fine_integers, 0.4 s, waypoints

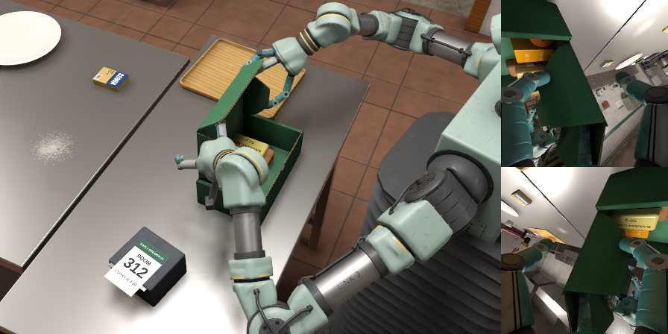R 577 72 1071, 46 65 -60, -81 58 1, 103, tips 0 -59 147, 54 33 147, -49 28 147. L 522 309 1073, 72 -37 -59, 46 89 1, 108, tips 0 58 147, 54 -33 146, -56 -31 146. Base. Camera -50 920 2019, 38 -52 -77, -79 -62 3
57729,7154,107081,-10348,20192,5237,10322,0,-5862,14711,5417,3308,14665,-4909,2846,14715,52169,30924,107271,5297,21478,-2609,10752,0,5826,14722,5366,-3280,14606,-5589,-3145,14617,0,0,0

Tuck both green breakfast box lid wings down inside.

57733,6635,107906,-9895,18009,7226,12115,0,-6635,14694,6128,3589,14565,-5602,3258,14672,51980,31359,108105,5289,19194,-4166,12453,0,6614,14701,6446,-3800,14420,-5838,-3385,14612,43,-4,-6
